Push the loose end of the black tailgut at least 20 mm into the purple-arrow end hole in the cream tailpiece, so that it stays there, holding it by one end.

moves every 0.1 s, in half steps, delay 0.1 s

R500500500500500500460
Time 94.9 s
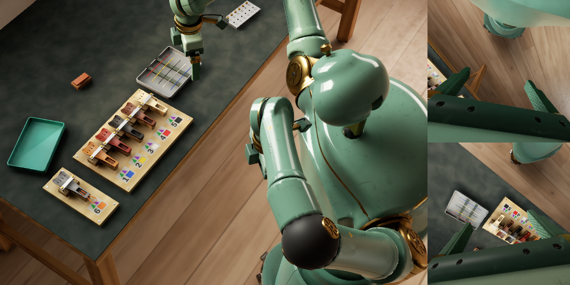C555 R484816535500600501526501403110e546762572 L529802435500600500526500403110e540737365

R501504506500498500460
R497510516500494500460
R493524530500486500460 L503498500
R488540549500480500460
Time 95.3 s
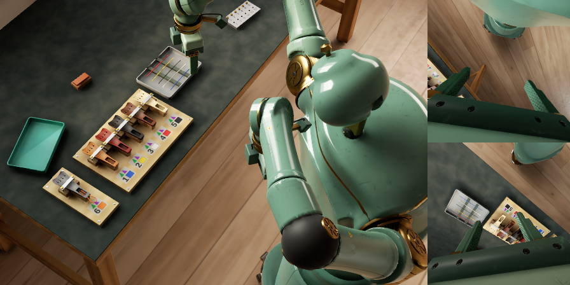C555 R484818537500600501529501404053e546763573 L529802435500600500526500403110e539737365

R483552564500474500472
R480558574500470500500
R479562581502466501500
R479564584502466501500
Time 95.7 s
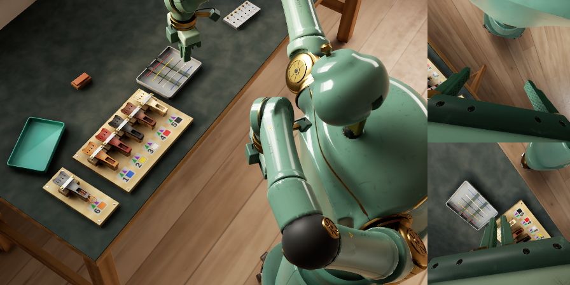C555 R480830552500600500548500412009e548771576 L529802435500600500526500403110e540737365

R479564584502466501500
R478566583502466501500 L500500500
R480566577502468501500
R484566567502470501500
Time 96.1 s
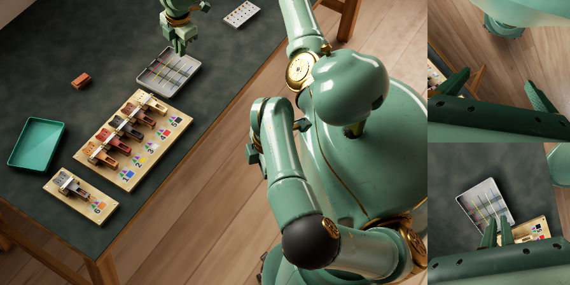C555 R476844570501600500569499427009e547777577 L529802435500600500526500403110e540737365

R488566552502474501500
R491566539502478501500
R493556528500482503500
R496540517500488503500
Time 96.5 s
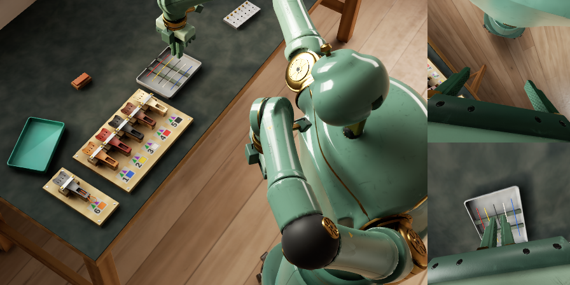C555 R473859580501600500581499441009e542783578 L529802435500600500526500403110e540737365

R498522509502494501500
hold
hold
hold
hold
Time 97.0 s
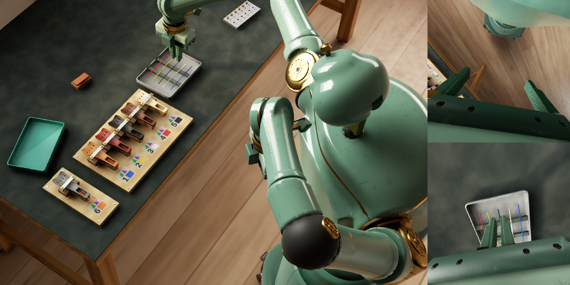C555 R472863582500600500583500445009e541786577 L529802435500600500526500403110e540737365

hold
R503498500
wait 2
R500500500
R502506501
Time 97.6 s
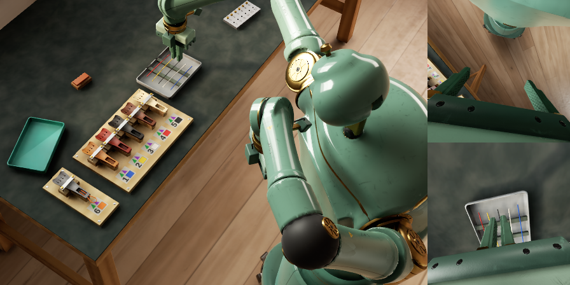C555 R473863582500600500583500445009e541785577 L529802435500600500526500403110e540737365

R502516501
R503522500
R504524501
R503520500
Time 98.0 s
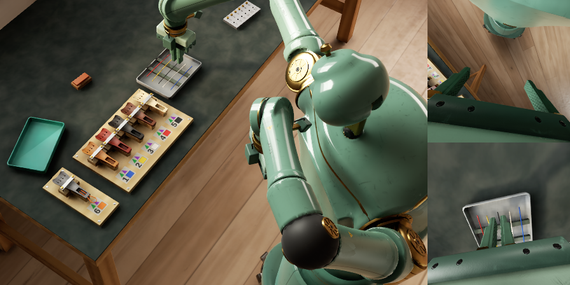C555 R473867582500600500583500445009e540786577 L529802435500600500526500403110e539737365

R502516501
hold
R500502500
hold
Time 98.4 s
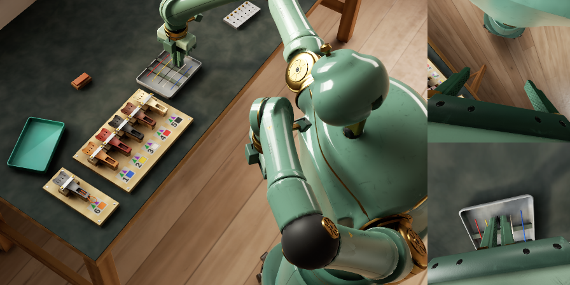C555 R473870582500600500583500445009e540787577 L529802435500600500526500403110e539737365

hold
R503498500500498500491
hold
R500498500500500500500
hold
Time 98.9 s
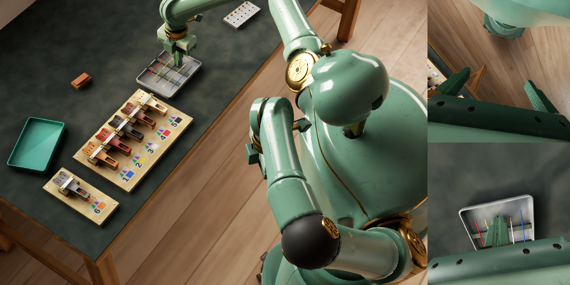C555 R473870582500600500584500446000e540787577 L529802435500600500526500403110e539737365

R500500500
hold
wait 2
R501486498500504500500
R502472494500510500500
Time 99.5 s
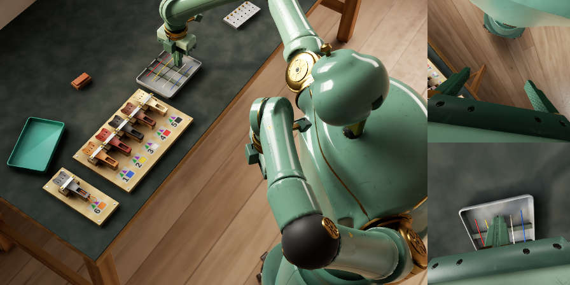C555 R473870582500600500584500445000e539787577 L529802435500600500526500403110e539737365

R503452490499516502500
R506438484499524502500e523482504
R508442475500528500500
R509456464499530502500
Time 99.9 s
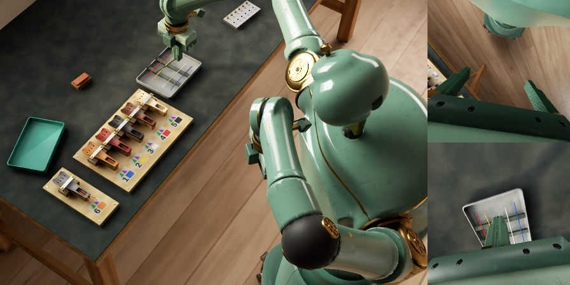C555 R474860580499600500576500436000e543784578 L529802435500600499526499403110e539737365

R516474453499534502500
R518488444499536502500
R519496440499536502500
R520498438499536502500
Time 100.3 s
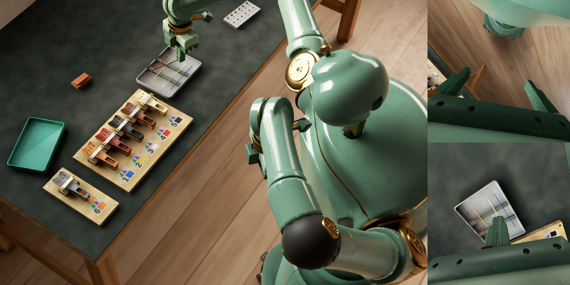C555 R476854570498600500558502419000e547779578 L529802435500600499526499403110e540737365

R520498436499536502500
R520498436497536500500
R520500438497536500500
R520500438499536502500
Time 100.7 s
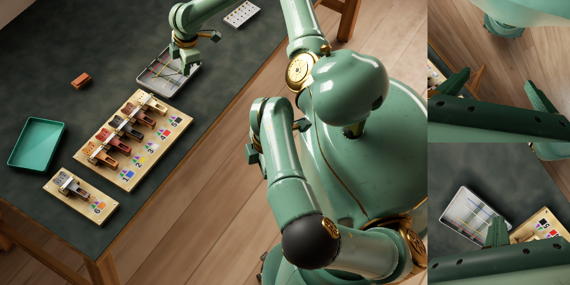C555 R480854557496600501534502406000e548776577 L529802435500600499526499403110e540737365

R521500437499536502500
R520498436499536502500e492506501
R518498437497536500500e484516500
R520498438499538502500
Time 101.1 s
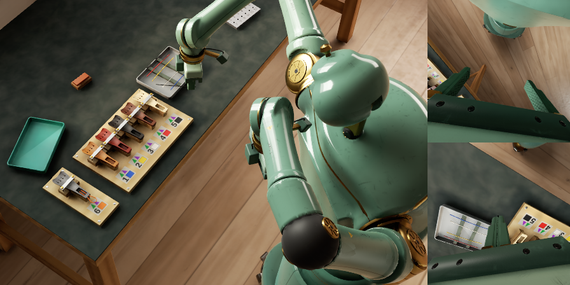C555 R484854543495600502508502400000e546776577 L529802435500600499526500403110e540737365

R521500437499538502500
R521500437499536502500
R520500438499536502500
R519500440499536502500
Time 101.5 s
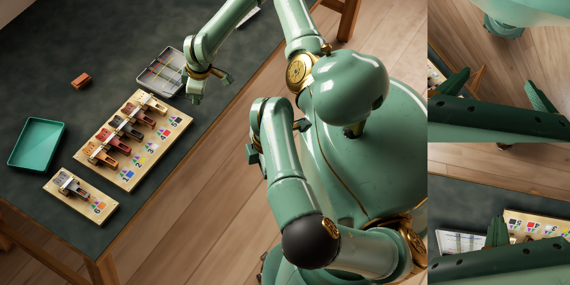C555 R489854530494600503480502402000e542780577 L529802435500600499526500403110e539737365

R516508443499534502500
R511518452499532502500
R502532466499528502500
R498540477498522499500
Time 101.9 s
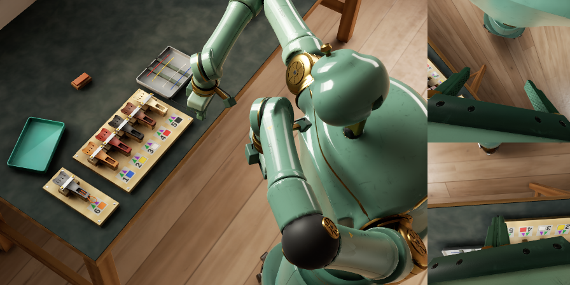C555 R492856518493600504456501410000e534790576 L529802435500600499526500403110e540737365

R499538486498516499500
R499528492500510500500
R500514497
R500504500
